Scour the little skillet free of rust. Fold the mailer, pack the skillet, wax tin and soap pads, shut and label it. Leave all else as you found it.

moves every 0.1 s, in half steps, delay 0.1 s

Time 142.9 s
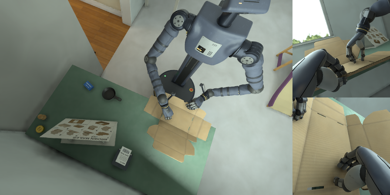C573 R555795307500600501559501420025t515527625i521566625m504568625r488567622l472570609e514737399 L597790324427564477540568562000t514465624i520453623m504450624r487450622l472450610e704729343

L492488483536500484500
L490490482534500483500
R497520505503502502500t500499500i501509502 L489490479535502482500
R494520506503504502500 L489492476535504482500
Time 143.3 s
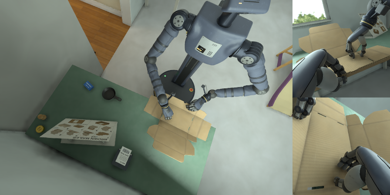C573 R555795307499600501559501420025t514527624i521567625m504568625r488567622l472570609e514737399 L596788322435576495547545576000t514464624i519452623m505450624r487450622l472451609e707723340

R493522507503508502500m500501501 L486496473534506483500
R489522510503510502500t501500501 L486498470532508482500
R488522511503512502500 L485498467533510481500
R486522510505514503500i500507501m500498500 L482500465532512480500
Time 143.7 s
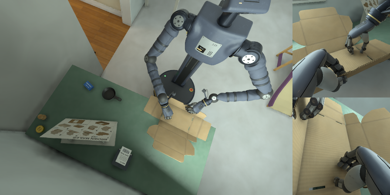C573 R554795307500600500555500417028t514526624i522569626m504570626r488567622l472570609e514738400 L594786318445582518555519582000t514464624i519452623m505451624r488452621l472451609e705717328

R485522512506516501500i500505501 L483502463526514481500i500514493m500509495r501504498
R484522514506518501500i499503501m500497500 L483502463522518483500
R485522517505522503500 L480502464518522486500
R483522520505528503500i500498501 L475504461512528489500
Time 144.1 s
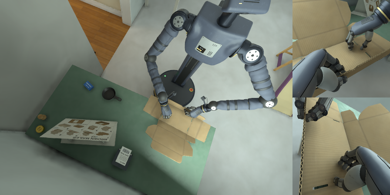C573 R552795309500600500545500411030t515527625i521575626m504568626r488567622l472570609e514739404 L591785313459582540565495576000t515464624i521451623m503452624r488453621l472451609e695705310

R479524522505532503500i500495500 L474502455507532493500r500501499
R479524522508536503500i500492499 L472502450501536494500
R485520521508530503500i500488499 L476508455498530496500
R492514516508518503500i501486498 L489518469498518496500
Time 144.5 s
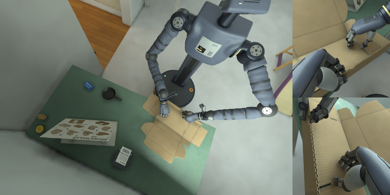C573 R549794311501600500524499403031t515526625i520578627m504567626r488567622l472570609e517742410 L586786306473580554580487559000t516464624i521451624m502453624r488455619l472451609e673688294

R499492513i501485498 L498524485t503465482m502507496
R499458506505502503500i501487497 L504528490
R498420496i500498499
R497404498i500503501 L505526496t503464481m502505497
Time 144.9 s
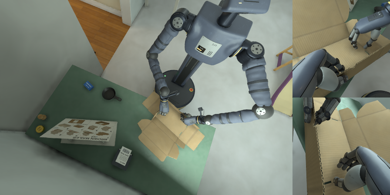C573 R548790314500600502515502401024t515526625i521563625m504567626r488567622l472570609e518743412 L584786303477580555584488552000t518463624i521451624m503454623r488455619l472451609e664684292

R490410508498498499500i500505501 L505526496
R480428525492496497500
R463458548483492494500
R449486570474490493500
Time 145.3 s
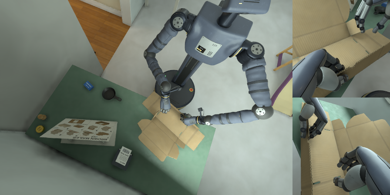C573 R546771316500600499517499401025t515527625i521567625m504567626r488567622l472570609e512740413 L584787302477580555584488552000t519462623i521450624m504453623r488455619l472451609e664684292

R440504585469488493500
R437510590468486492500
R437512590466486490500
R439512590464486489500
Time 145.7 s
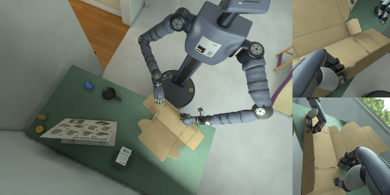C573 R534769333507597477525476406026t515527625i521567625m504567626r488567622l472570609e500732442 L584787302477580555584488552000t519462623i521449624m504453623r488455619l472451609e664684292

R449510570472490492500
R468508532
hold
hold
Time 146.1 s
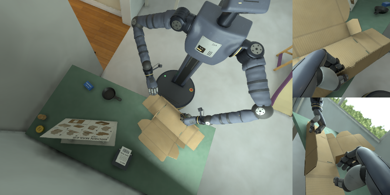C573 R525770346514591460530458414026t515527625i521567625m504567626r488567622l472570609e489712457 L584787302477580555584488552000t519462623i521449624m504453623r488455619l472451609e664684292

hold
hold
hold
R497504498
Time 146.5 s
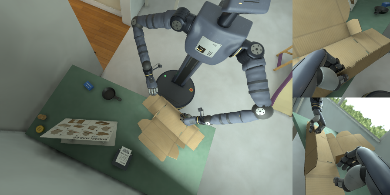C573 R525770346514591460529458414026t515527625i521567625m504567626r488567622l472570609e489712457 L584787302477580555584488552000t519462623i521449624m504453623r488455619l472451609e664684292

hold
hold
hold
R499500476509508501500 L501512498498502499500
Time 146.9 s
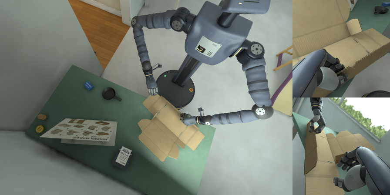C573 R525770346514591460529458414026t515527625i521567625m504567626r488567622l472570609e489711457 L584787302477580555584488552000t519462623i521449624m504453623r488455619l472451609e664684292

R496494453521518501500 L498500496500506500500
R494492445525522501500 L492500490500516500500
R492490445524522503500 L490506482498526499500e448480493
R492490448524524503500 L493514489499520497500e466498498
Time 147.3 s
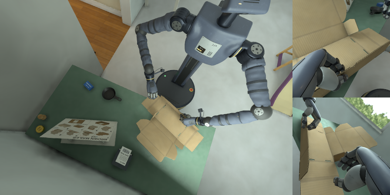C573 R524768337509596472519471406026t515527625i521567625m504567626r488567622l472570609e496724452 L583786301481580557589489545000t519462623i521449624m504452624r488455619l472451609e660682291

R492490448524524503500 L498522496e487512501
R495490447524522503500 L504530500
R496492446524520503500 L506538501
R493494444524522503500 L505538503
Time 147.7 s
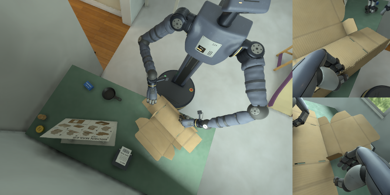C573 R523766327503599489502489401026t515527625i521567625m504567626r488567622l472570609e502733435 L582787300485580558591489540000t521461623i521449624m504452623r488455619l472451609e656683291

R491496443524522503500
R489504441521518501500
R483516440515512502500
R474536436509506501500
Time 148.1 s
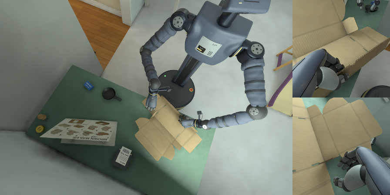C573 R521765315502600505488505401026t515527625i521567625m504567626r488567622l472570609e505736415 L582788299485580558591489540000t523461623i521449624m504453623r488455619l472451609e656685291

R468548438
R478536460
hold
hold
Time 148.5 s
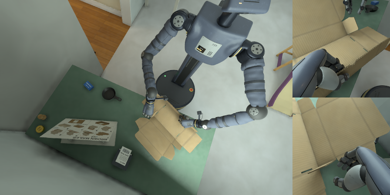C573 R516772305502600508486508401026t515527625i521567625m504567626r488567622l472570609e508735404 L582788299485580558591489540000t523461623i521449624m504453623r488455619l472451609e656685291

R498504499
hold
R498508492 L506528506499498497500
R501520468500490500500 L508528510496488502500
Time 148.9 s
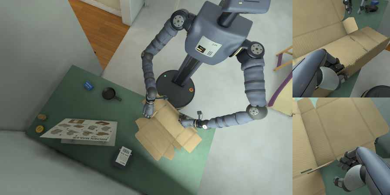C573 R516772305501600507486507401026t515527625i521567625m504567626r488567622l472570609e508735404 L582788299484580558591489540000t523461623i521449624m504453623r488455619l472451609e655685291

R504532448500480500500 L509528515493476507500
R514532466500484500500 L510530518492470509500
R522526502 L511530516490468508500
R527510524 L512530519490470508500
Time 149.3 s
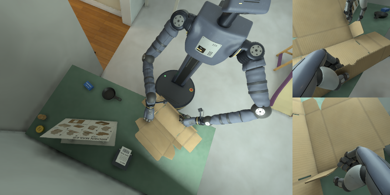C573 R518777299500600508496508400026t515527625i521567625m504567626r488567622l472570609e510734398 L582788300469581550583498555000t523459622i521448625m504452623r488454620l472451609e669692294

R530494531 L512530519491472506500
R534490533 L514528508492480502500t498470484
R536496532m500500499 L510530506497490498500
R536504532i499500500
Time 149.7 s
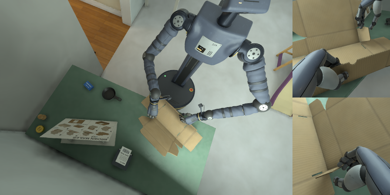C573 R525776306500600507496507400026t515527625i521568625m504567626r488567622l472570609e511737404 L582788301457581539574507567000t523457621i522446625m504449625r488451621l472451609e685707306

R535508534m501500499
R525496544 L508528505
R512482550i500499500
R502484534m500500501
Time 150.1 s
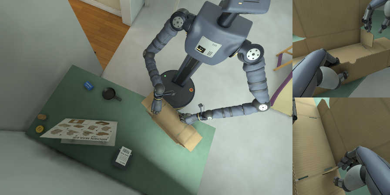C573 R531775315500600507496507400026t515527625i521568625m504567625r488567622l472570609e512739411 L582789301456581539573508567000t524455621i522445626m504449625r488451621l472451609e686708307

hold
hold
hold
hold
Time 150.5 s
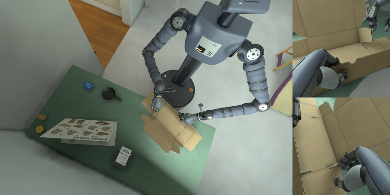C573 R532773318501600507496507400025t515527625i521567625m504567626r488567622l472570609e510739415 L582789301456581538573508567000t524455621i522445626m504449625r488451621l472451609e686708307

hold
R493508522489490498500 L508526514503494495500
R486512545480480497500 L507524523503490495500
R482514559476476497500
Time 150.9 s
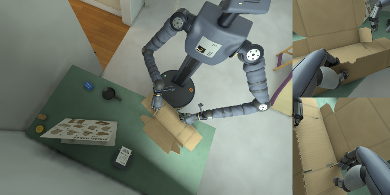C573 R531774321501600502501502400025t515527625i521567625m504567626r488567622l472570609e509739418 L582789302455581538572507569000t524455621i522445626m504449625r488452621l472451609e687709308

R483512558474476496500
R484514556474476496500
R485516554476476497500
R485518554477476495500
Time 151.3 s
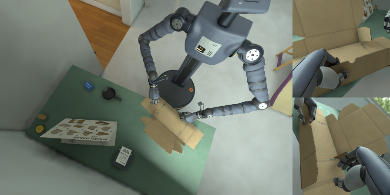C573 R527776333504599484519483403025t515527625i521567625m504567626r488567622l472570609e502733439 L582789304455581538571507570000t524455621i522444626m504449625r488452621l472451609e688711310

R488520556477478495500
R500534561478480493500
R517546563483484494500
R534538554490498496500
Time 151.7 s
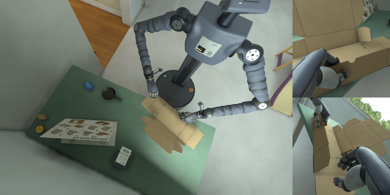C573 R527781346512594469533467412025t515527625i521567625m504567626r488567622l472570609e493720453 L582789304455581538571507570000t524455621i522444626m504449625r488452621l472451609e688711310

R551524546497512498500e561534564
R569514545501520498500e608560579
R577508546504528500500e654568589
R559506537505526503500
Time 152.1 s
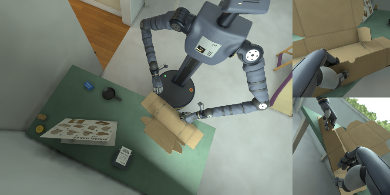C573 R539785356510593466525464410025t515527625i521567625m504567626r488567622l472570609e505725465 L582789304455581538571507570000t524455621i522444626m504449625r488452621l472451609e688711310

R526504519503514502500
hold
hold
R497504498500500500500
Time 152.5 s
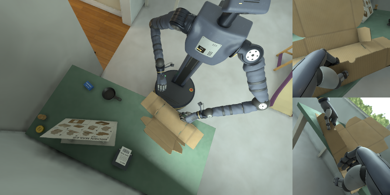C573 R545785360506594466516466407025t515527625i521567625m504567626r488567622l472570609e523731475 L582789304455581538571507570000t524455621i522444626m504449625r488452621l472451609e688711310

hold
L506522509494498501500
L509522512485498509500
L513524517478498517500
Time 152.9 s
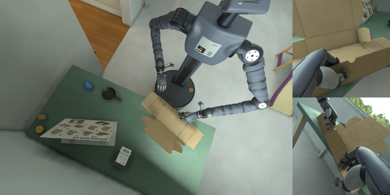C573 R545785360506594466516466407025t515527625i521567625m504567626r488567622l472570609e523731475 L582789304453581535571511570000t524455621i522444626m504449625r488452621l472451609e689712311

L514528518476498520500
L514530518476498520500
R499504497 L513534517477496518500
L512536515483496513500
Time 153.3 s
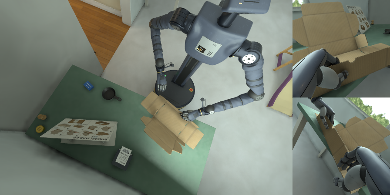C573 R545785361506594466517466408025t515527625i521567625m504567626r488567622l472570609e523731475 L584789306439577520567536565000t524454621i522444626m504449625r488452621l472451609e697726330

hold
L502534504499496497500
hold
hold
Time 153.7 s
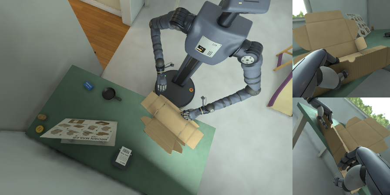C573 R545785360506594466517466408025t515527625i521567625m504567626r488567622l472570609e523731475 L585789307435575514564544563000t524453620i522443626m504448625r488451621l472451609e698731340

R521504466500492500500
R539504434500486500500 Lt496476486m501511494l501501500
R509504428500482500500 L502532501
R469504436501482503500
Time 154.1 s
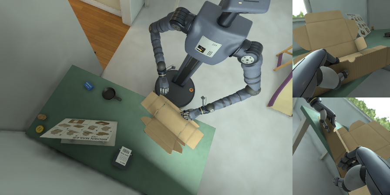C573 R550785352508594466523465409025t515527625i521567625m504567626r488567622l472570609e523736468 L585789307435575514564544562000t524453620i522443626m502449625r488451621l472451609e698731340

R448504439498480511500r500501500
R453504435494480517500
R466504434489482521500
R482504435487484525500
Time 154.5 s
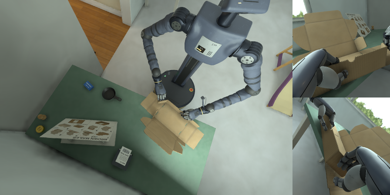C573 R541786339504593464539466415025t515527625i521567625m504566625r488568622l472570609e507734452 L585789307435575514564544563000t524453620i522443626m501449625r488451621l473452609e698731340

R501500434489480521500m499502500
R519500436490476515500
R539502449495474508500i500501500
R558504468499476502500
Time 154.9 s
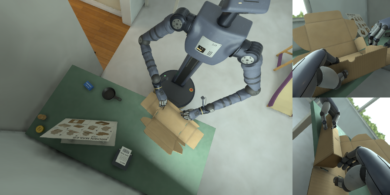C573 R543785325497590456557466425025t515527625i521566625m504568625r488568622l472570609e502734438 L585789307435575514564544563000t524453620i522443626m501449625r488451621l473452609e698731340

R566502489500486500500 L503532502
R556504504i501502501
R510504504
R459504493i501502500
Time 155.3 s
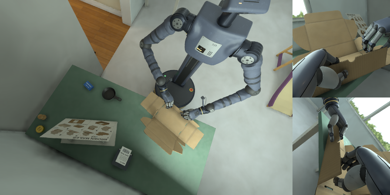C573 R555785324501590456564466431026t515527625i521567626m503568625r488568622l472570609e505737431 L585789307435575513564544563000t524453620i522443626m501449625r488451621l473452609e698732340

R443504497500506500500 L502532501505498496500
R447506509501512498500
R456504522501516498500i499500500
R459504528499516497500i499499500
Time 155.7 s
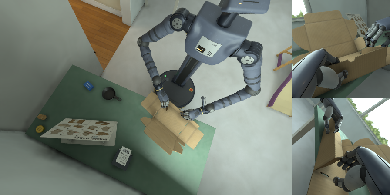C573 R544785325498590456559466427027t515527625i522569625m503568625r488568622l472570609e501733433 L585789307435575514564544562000t524453620i522443626m501449625r488451621l473452609e698731340

R459506531499508490500
R460506530500496481500i500499500
R467504522499492478500
R469506516501496484500
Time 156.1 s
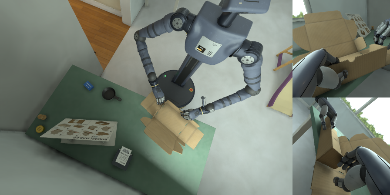C573 R536785332505589456554460426026t515527625i521568625m503568625r488568622l472570609e494726439 L585789307435575514564545562000t524453620i522443626m501449625r488451621l473452609e698732340

R475508513500498488500
R474506515500496488500
R473506514502496489500
R469508519501494487500
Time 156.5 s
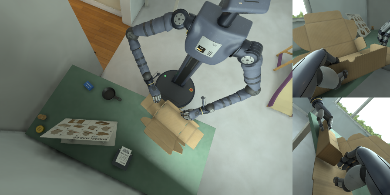C573 R531785336515588455551454428026t515527625i521568625m503568625r488568622l472570609e480708429 L585789307435575514564544562000t524453620i522443626m501449625r488451621l473452609e698731340

R463510529499492478500
R462508531500490477500
R478508520
hold
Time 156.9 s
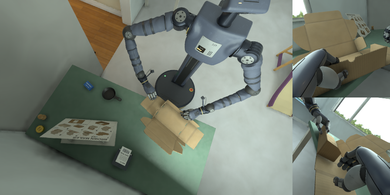C573 R524786342529585456549447430026t515527625i521568625m503568625r488568622l472570609e476698423 L585789307435575514564544562000t524453620i522443626m501449625r488451621l473452609e698731340

R499504497501500498500
hold
hold
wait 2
R500506496
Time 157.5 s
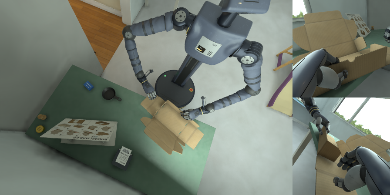C573 R524786342530585456548447430026t515527625i521568625m503568625r488568622l472570609e476697422 L585789307435575514564544562000t524453620i522443626m501449625r488451621l473452609e698731340

hold
R499504494
hold
hold
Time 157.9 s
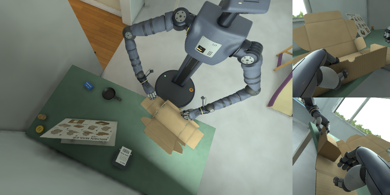C573 R524786342530585456548447430026t515527625i521568625m503568625r488568622l472570609e476698422 L585789307435575514564544562000t524453620i522443626m501449625r488451621l473452609e698731340

hold
L503530502
R499502497e496500510 Le501514506
Re493504515 Le506520501
Re492508516 Le510522495
Re492508516 Le510522492
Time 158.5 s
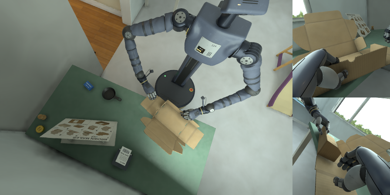C573 R525786342530585456548447430026t515527625i521568625m503568625r488568622l472570609e476698423 L585789307435575514564544562000t524453620i522443626m501449625r488451621l473452609e699733340

Re493508515 Le510520492
R499504497e494508513 Le509520494
R499506497e495506511 L502532501e505516496
Re499502506 Le500512500
